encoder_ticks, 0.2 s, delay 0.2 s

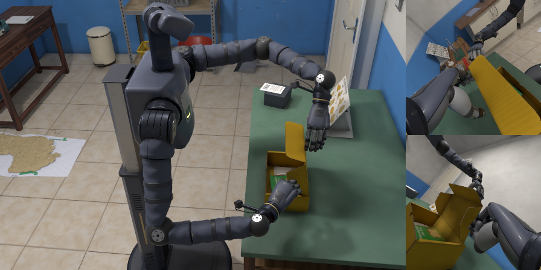R joints -2 30 -3 101 120 -47 -86, 496 -162 970, 47 70 -55, 30 45 84, 0, tips 21 44 80, 18 48 124, 6 44 74, -10 40 66, -22 39 60. L joints 93 19 -96 69 128 -66 -53, 558 -5 1065, -11 0 -99, 11 99 -1, 76, tips 15 -2 125, 20 -92 125, 4 -93 125, -12 -93 122, -28 -94 108. Torso joints 761. Base. Camera 382 -1200 1987, -14 79 -60, 99 13 -6
2021,2391,2010,3200,3415,1508,1071,0,21,44,80,18,48,124,6,44,74,-10,40,66,-22,39,60,3104,2270,956,2830,3501,1295,1441,76,15,-2,125,20,-92,125,4,-93,125,-12,-93,122,-28,-94,108,761,0,0,2048

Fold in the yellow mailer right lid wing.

2221,2572,1887,3231,3322,1499,1358,0,21,44,80,18,48,125,6,43,74,-10,41,66,-22,39,60,3147,2307,974,2870,3498,1274,1489,81,15,0,125,21,-96,125,4,-95,125,-12,-95,122,-28,-96,107,761,0,0,2048
